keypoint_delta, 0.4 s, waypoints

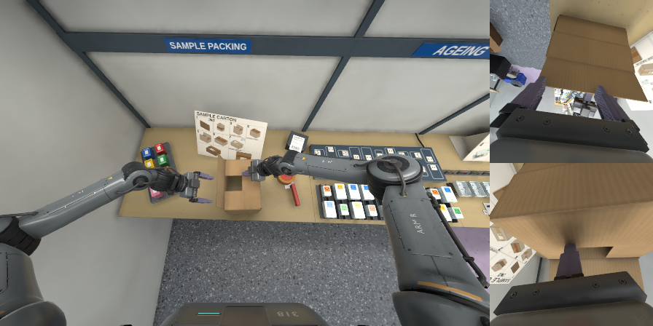R 2 788 273, -61 79 10, 2 13 -99, 0. L -157 710 174, 67 74 1, -1 0 100, 94. Base. Head 0 67. Camera 1800, 0 92 39, 100 0 0

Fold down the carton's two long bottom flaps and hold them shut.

R502503499502502500502502500 L550495500492507501492508501 B500500500
